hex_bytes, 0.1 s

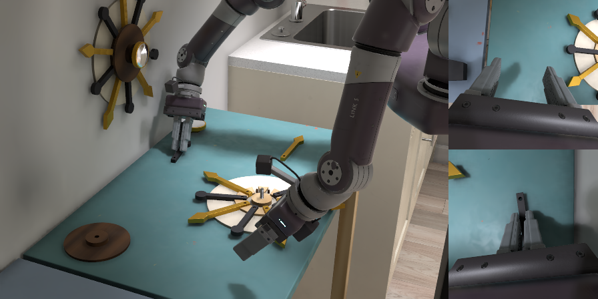R -102 709 1433, -13 84 -53, -97 0 25, 11. L 58 623 911, -56 76 32, 49 -1 87, 70. Base. Camera 1550, 1 45 89, 100 -1 0

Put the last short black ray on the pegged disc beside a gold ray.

83A7F179E800800800FFF800800800800800800423800800800
